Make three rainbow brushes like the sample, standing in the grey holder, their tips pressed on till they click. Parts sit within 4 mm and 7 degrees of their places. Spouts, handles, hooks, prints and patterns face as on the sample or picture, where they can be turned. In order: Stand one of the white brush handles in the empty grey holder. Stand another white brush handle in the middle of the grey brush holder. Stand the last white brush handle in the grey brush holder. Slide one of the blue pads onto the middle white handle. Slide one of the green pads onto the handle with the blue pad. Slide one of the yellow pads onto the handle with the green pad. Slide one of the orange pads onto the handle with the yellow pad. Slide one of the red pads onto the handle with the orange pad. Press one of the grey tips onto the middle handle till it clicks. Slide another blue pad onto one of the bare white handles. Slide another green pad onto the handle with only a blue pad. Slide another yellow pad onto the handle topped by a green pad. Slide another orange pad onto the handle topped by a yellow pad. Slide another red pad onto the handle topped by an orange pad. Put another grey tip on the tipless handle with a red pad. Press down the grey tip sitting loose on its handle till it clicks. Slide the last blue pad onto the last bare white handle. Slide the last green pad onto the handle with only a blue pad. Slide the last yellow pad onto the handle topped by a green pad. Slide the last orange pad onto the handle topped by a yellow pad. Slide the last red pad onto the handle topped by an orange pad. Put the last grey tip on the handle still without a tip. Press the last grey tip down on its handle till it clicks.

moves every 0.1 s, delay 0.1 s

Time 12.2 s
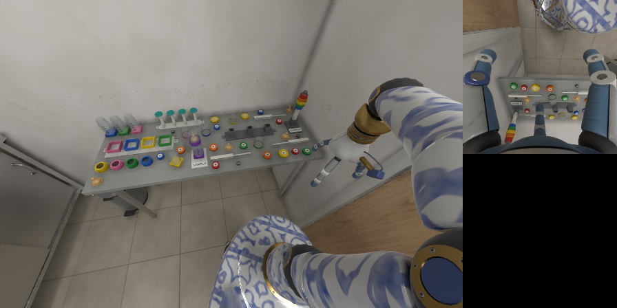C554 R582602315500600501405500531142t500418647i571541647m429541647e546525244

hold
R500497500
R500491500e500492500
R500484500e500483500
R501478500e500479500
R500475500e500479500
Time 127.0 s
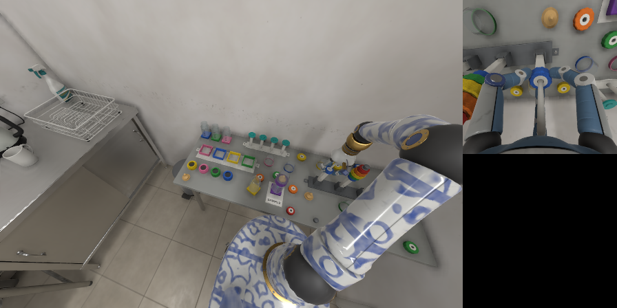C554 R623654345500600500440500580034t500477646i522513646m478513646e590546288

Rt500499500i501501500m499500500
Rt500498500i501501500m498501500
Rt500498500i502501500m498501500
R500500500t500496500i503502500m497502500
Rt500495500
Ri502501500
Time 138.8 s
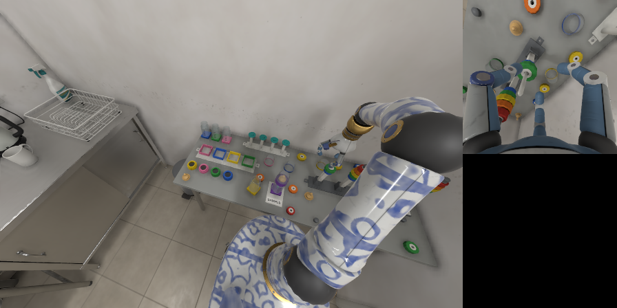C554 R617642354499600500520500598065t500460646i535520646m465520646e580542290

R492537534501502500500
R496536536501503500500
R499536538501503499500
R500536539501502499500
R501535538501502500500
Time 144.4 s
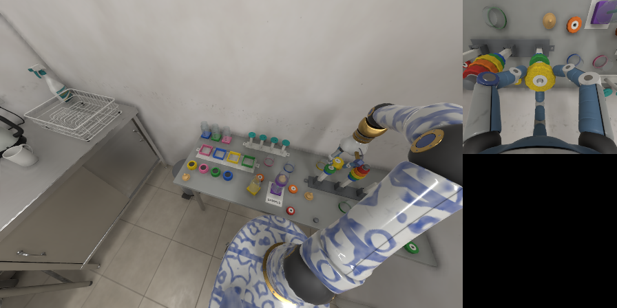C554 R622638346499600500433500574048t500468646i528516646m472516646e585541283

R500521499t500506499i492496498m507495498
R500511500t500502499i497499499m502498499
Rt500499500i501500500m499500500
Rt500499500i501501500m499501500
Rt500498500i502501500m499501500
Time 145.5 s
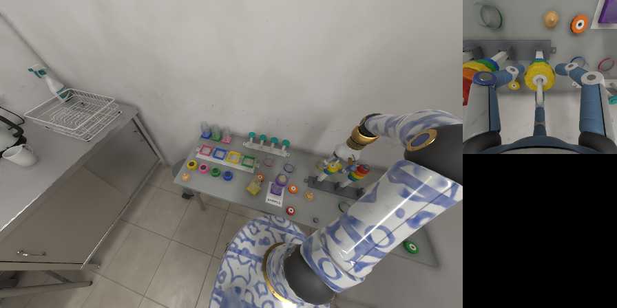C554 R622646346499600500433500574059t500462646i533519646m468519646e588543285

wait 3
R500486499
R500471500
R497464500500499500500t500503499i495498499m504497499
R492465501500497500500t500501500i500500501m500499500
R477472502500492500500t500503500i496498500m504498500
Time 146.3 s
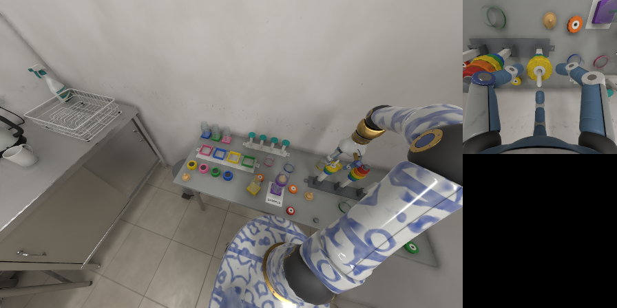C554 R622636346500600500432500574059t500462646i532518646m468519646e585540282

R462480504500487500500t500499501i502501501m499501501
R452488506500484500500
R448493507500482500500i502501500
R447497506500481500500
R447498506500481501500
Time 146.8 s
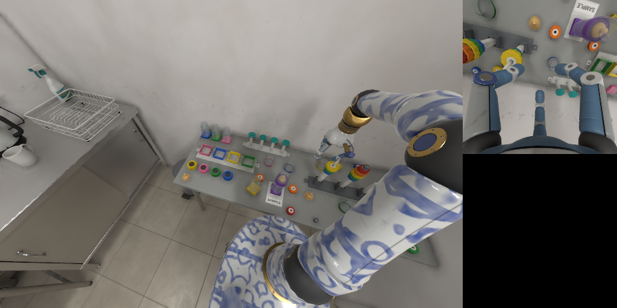C554 R601626348501600501417500555058t500463647i532518647m468518647e574534278

R447499506499482501500
R447499506499482501500
R447499506500482500500
R447499506500482500500
R447499506500482501500
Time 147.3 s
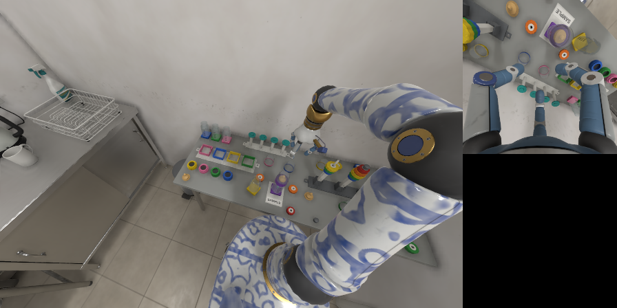C554 R572626351501600500403501523058t500462647i532519647m468519647e566532277

R447499506500482501500
R447499506500482501500
R447499506500482501500
R448499507500482501500
R447499507500482500500
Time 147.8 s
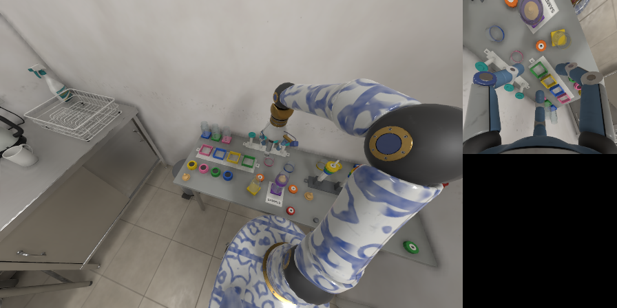C554 R543625355501600500401501489058t500462647i532519647m468519647e560533282

R447499506500482500500
R448499506501482501500
R448499506501482501500
R447499506500482501500
R447499506500482500500
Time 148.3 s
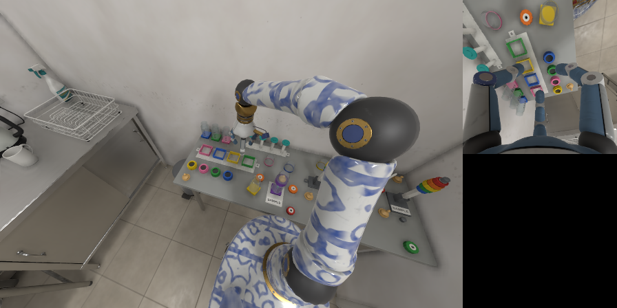C554 R514625359501600500410501456058t500462647i532519647m468519647e554537293

R447499507500482500500
R447499506500482501500
R450499506501483501500
R459499505501486501500
R469500503501489500500
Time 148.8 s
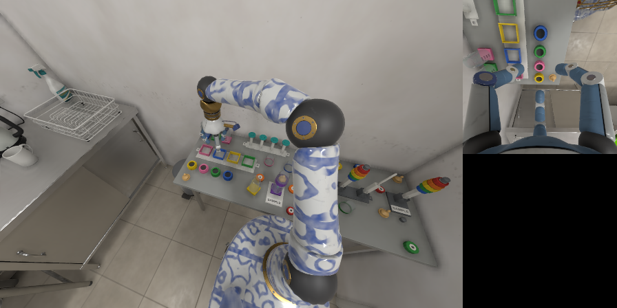C554 R486624362501600500430500428058t500462647i532519647m468519647e541547305

R484500502500494500500
hold
hold
hold
hold
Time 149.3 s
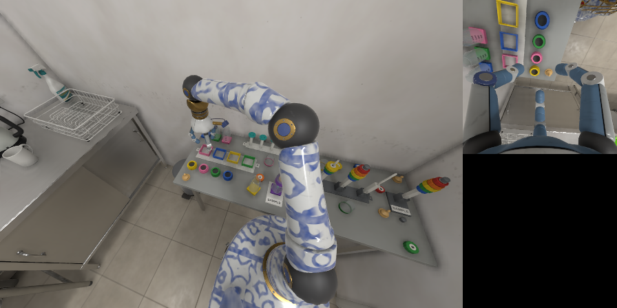C554 R477624363501600500438500421058t500462647i532519647m468519647e536552309

B500495500
B500486500
B500476500
R502499499 B500467500
B500459500
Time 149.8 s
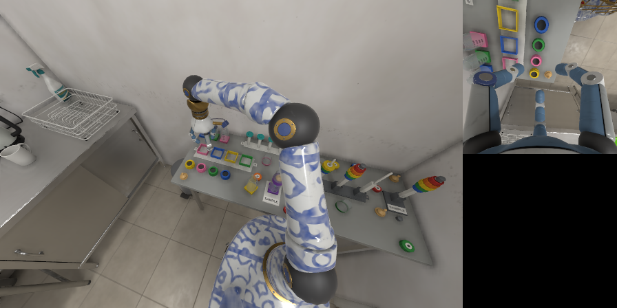C554 R477624363501600500438500422058t500462647i532519647m468519647e536551309

B500452500
B500446500
B501442500
B501440500
B500439500
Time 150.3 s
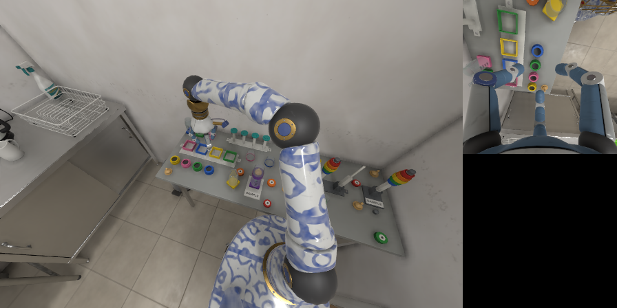C554 R477624363501600500438500422058t500462647i532519647m468519647e536551309

B500440500
B500442500
B500446500
B500451500
B500457500
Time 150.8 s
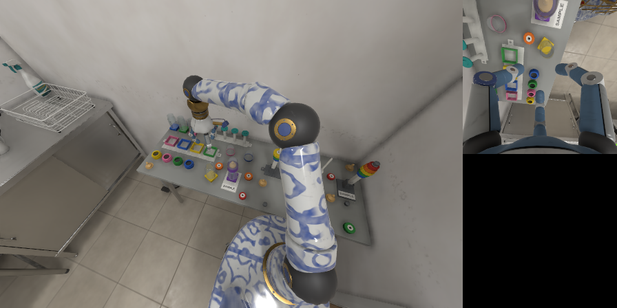C554 R477624363501600500438500422058t500462647i532519647m468519647e538551308

B500466500
B500475500
B500484500
R499500500
hold
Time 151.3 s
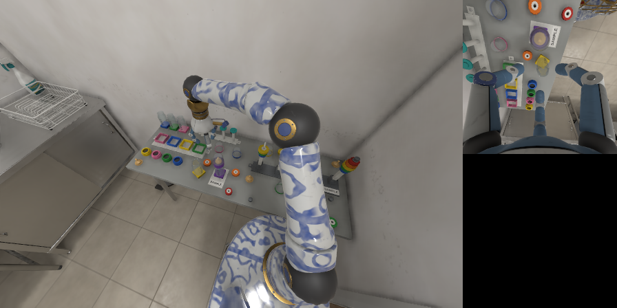C554 R477624363501600500438500422058t500462647i532519647m468519647e536551309

hold
hold
hold
R496511506
R492524513
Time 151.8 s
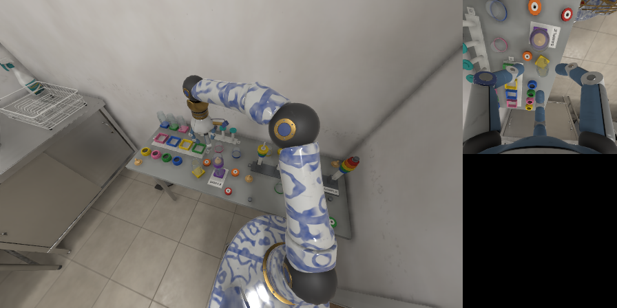C554 R477624363501600500438500422058t500462647i532519647m468519647e536551309

R489535520
R487540523
R486543523
R486544522501499501500
R490546516
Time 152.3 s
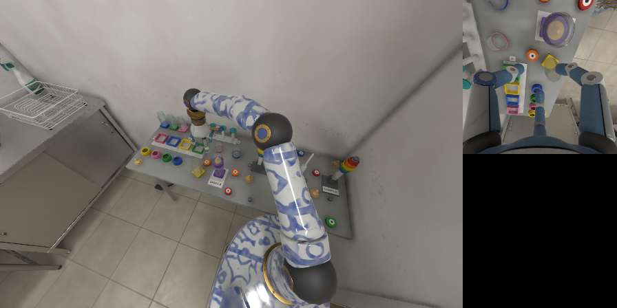C554 R471642373501600499438500422058t500462647i532519647m468519647e528566318

R494549510
R498550505
R498548503
R499540501
R500530500
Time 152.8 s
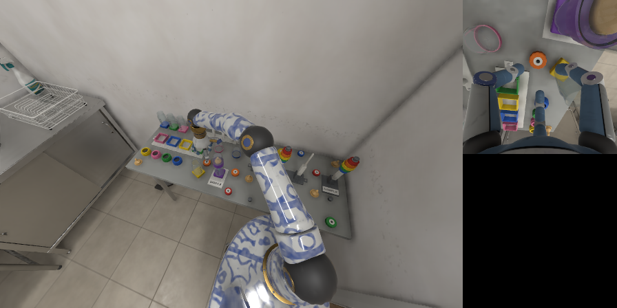C554 R468669379500600499439500421058t500462647i532519647m468519647e522582324

R501516500
hold
hold
hold
hold
R499512502
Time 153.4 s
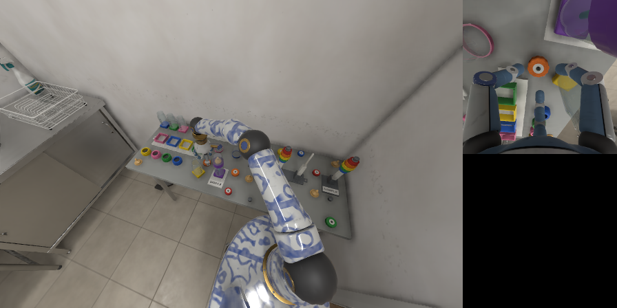C554 R468677379500600500439500421058t500462647i532519647m468519647e521586325

R499524503t500503500i498499500m503498500
R499527502t500505500i496498500m505497500
R500521500t500505500
R500512499t500505500i496498500m505497500
Rt500505500i496498500m505497500
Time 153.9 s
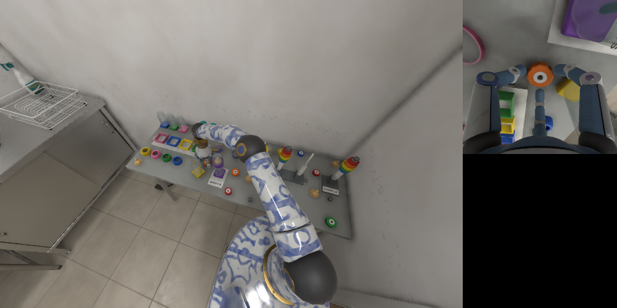C554 R468687380500600500439500421050t500467647i529517647m472516647e520593326

Rt500505500i496498500m505497500
Rt500505500i496497500m505497500
Rt500502499i498499499m503498499
Rt500505498i494496498m507496497
Rt500508497i489494496m511494495
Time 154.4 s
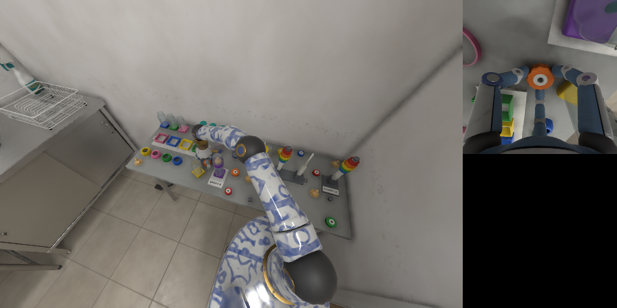C554 R468688380500600500439500421043t500471647i527515647m476514647e519594326

Rt500509497i488493496m512493495
R500497500t500509497
R500486500i489494496m511494496
R500473500500501500500
R501460500500502500500
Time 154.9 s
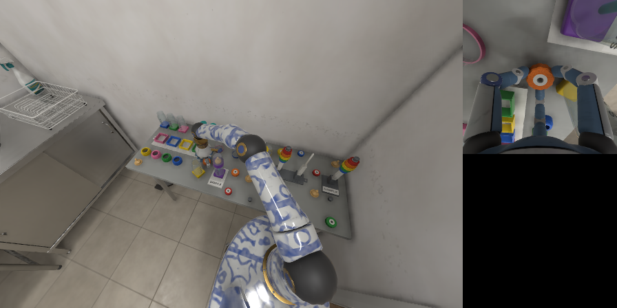C554 R468684380500600500438500421041t500472647i526515646m477514647e520592326

R502451500500503500500
R504448500500504500500
R507449500499505500500
R510450500499506500500
R513452499500507500500e513476493
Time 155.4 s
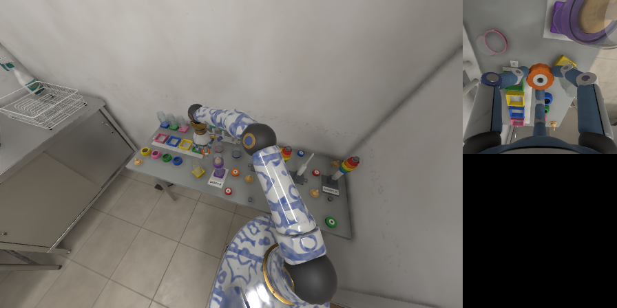C554 R470658380500600500433500426041t500472647i526515646m477514647e523577323

R518458498500508499500
R523466497499509499500
R529477496499511500500
R535485496500513500500
R543487496500515500500
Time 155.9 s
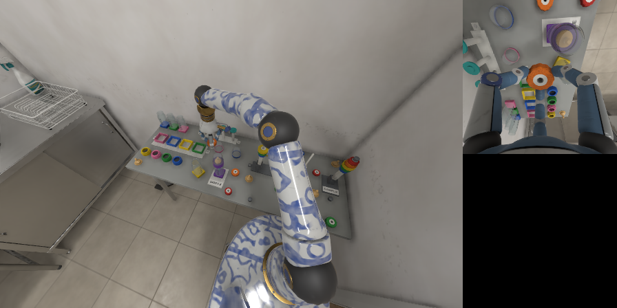C554 R482639378500600501421500439041t500472647i526515646m477514647e533564318

R548487495499517500500
R550488494499517500500
R549488494499517500500
R549488494499518499500
R549489495499518499500
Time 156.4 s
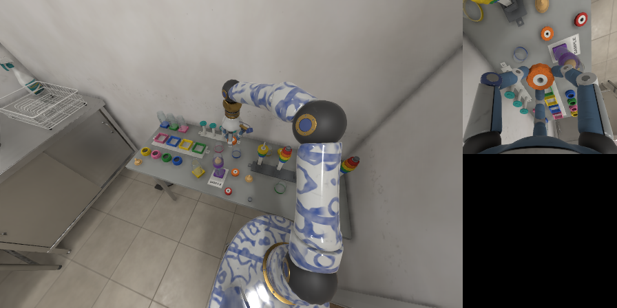C554 R508633375499600500405500467041t500472647i526515646m477514647e548550309

R549489495500518500500
R549489495500518500500
R549490495499517500500
R546492495499516500500m510493496
R538496496500514499500
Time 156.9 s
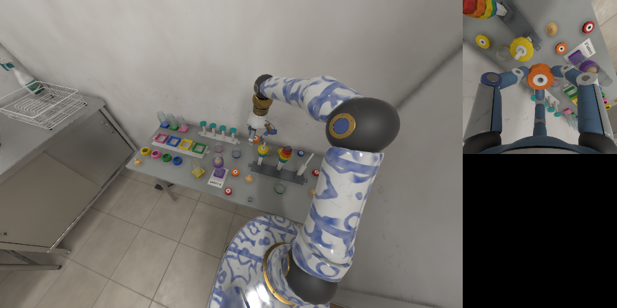C554 R535627372499600500400499501041t500472647i526515646m477514647e559542299

R528499497500511499500
R514501499
hold
R500500500
hold
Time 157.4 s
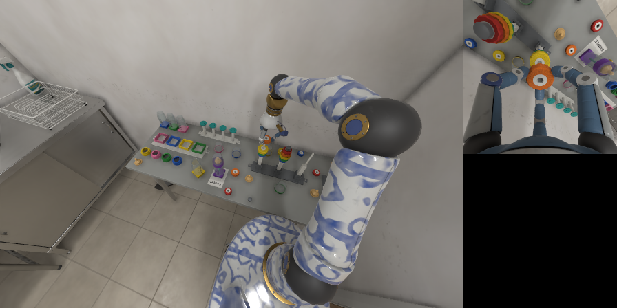C554 R545627371500600500401500513041t500472647i525515646m476513647e562540296

hold
R500503501
R499507502
R499511502
R500514501
R501519500
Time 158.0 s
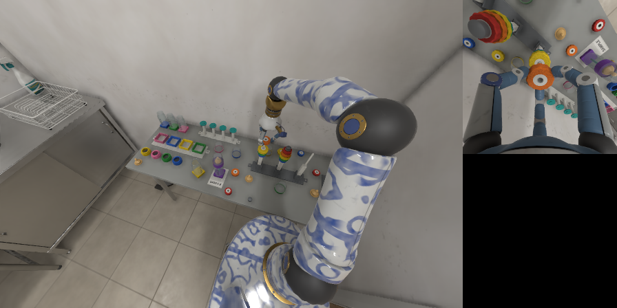C554 R545630372500600500401500513041t500472647i525515646m476513647e562541297

R500524499
R500522499
R500516500t500507498i492495497m508496497
R500509500t500502499i497498499m503498499
Rt500499500i501500500m499500500
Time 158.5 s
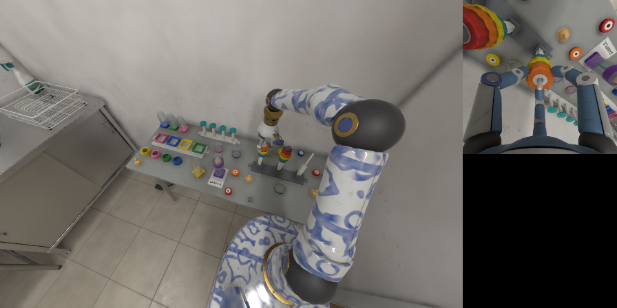C554 R545641372500600500401500513041t500472647i526515646m476513647e563544301

Rt500499500i501501500m499500500
Rt500498500i502501500m498501500
Rt500498500i502501500m498501500
Rt500495500i504502500m494503500
Ri503502500m495503500
hold
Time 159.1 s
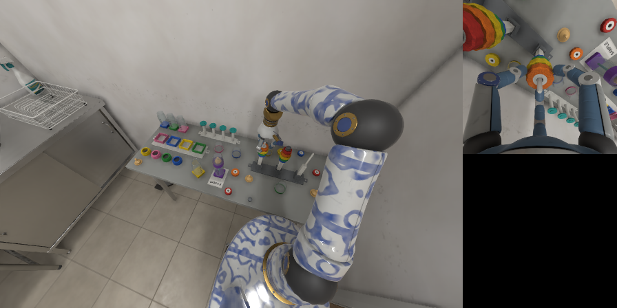C554 R545642372500600500401500513051t500466647i529517647m471516647e563544301

hold
hold
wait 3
R500487500m501500500
R500476499t500502500i498499500m502499500
R497478495t500504499i495497499m505498499
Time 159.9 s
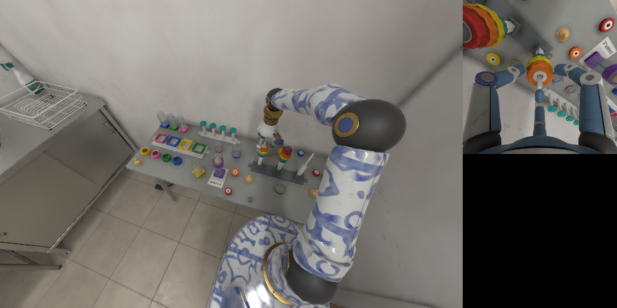C554 R545638372500600500401500513055t500465647i531518647m469517647e563544300

R493489491t500502500i498499500m501500500
R487505483
R482518476
R476526473
R473530473i501500500
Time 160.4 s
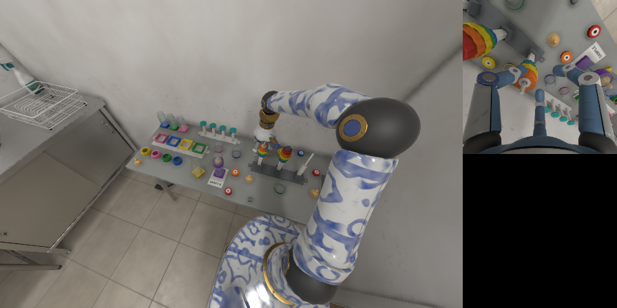C554 R538639363500600501401500513050t500467647i528517647m471517647e560539295

R471532473
R469532473
R468532474
R468531475
R467531475
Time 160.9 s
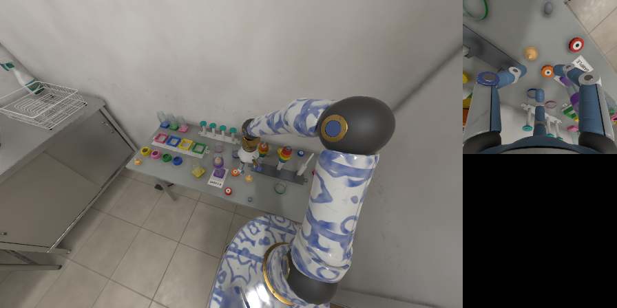C554 R522657349500600500401500513051t500467647i529517647m471517647e553540296

R467531475
R468530476
R469529477
R475524480
R482517486
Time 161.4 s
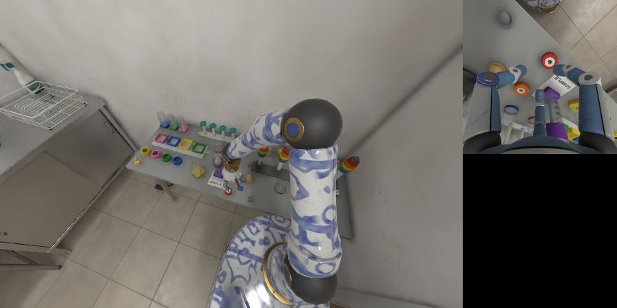C554 R504673336500600500401500513051t500467647i529517647m471517647e540545303

R491509492499500500500
R497503497
R500500500500500500500
hold
R501502500
R501512501
